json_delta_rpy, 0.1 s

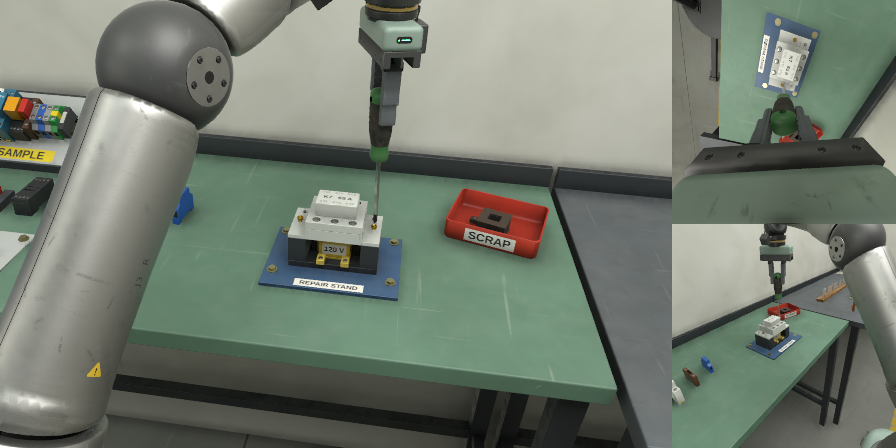R 579 -234 245, 0 0 -100, 93 36 0, 31. Camera -161 -262 535, 84 9 -54, 14 -99 4

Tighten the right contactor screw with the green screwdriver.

{"arm": {"position": {"x": -0.8, "y": 0.9, "z": 0.5}, "rotation": {"roll": 0.0, "pitch": 0.0, "yaw": 12.8}, "grip": 0.20}}
